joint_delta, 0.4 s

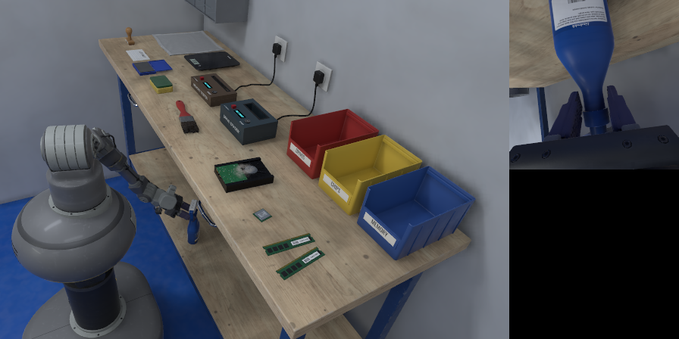R joints -75 118 -34 63 -45 34 160, 465 208 399, 75 -44 -50, 50 86 0, 38. Torso joints 16. Camera -19 -933 1611, 45 66 -60, 86 -50 10

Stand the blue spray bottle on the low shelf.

R490497509503504507500509
